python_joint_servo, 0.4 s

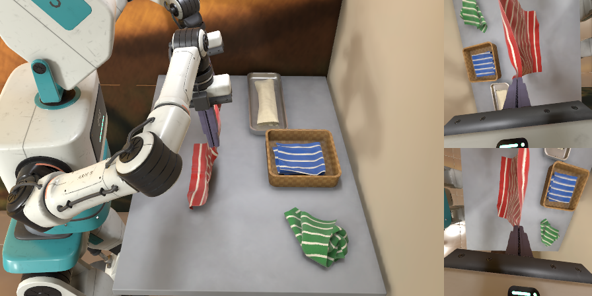R joints 126 20 -91 95 -66 99 -8, 418 -59 236, 17 -6 -98, 98 -10 17, 2. L joints 136 51 -109 112 -65 79 -38, 438 179 205, 25 -17 -95, -96 10 -27, 2. Torso joints 302. Base. Camera 357 -829 938, 8 72 -68, 99 -10 0
right.servo_j([2.195, 0.348, -1.593, 1.659, -1.148, 1.722, -0.140])
right.gripper.move(0.002)
left.servo_j([2.365, 0.882, -1.906, 1.961, -1.137, 1.384, -0.669])
left.gripper.move(0.002)
torso.move(0.302)
base.move(0.000, 0.000, 0.000)

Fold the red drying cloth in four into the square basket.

right.servo_j([2.137, 0.346, -1.632, 1.626, -1.214, 1.681, -0.189])
right.gripper.move(0.000)
left.servo_j([2.307, 0.841, -1.956, 1.910, -1.185, 1.309, -0.701])
left.gripper.move(0.003)
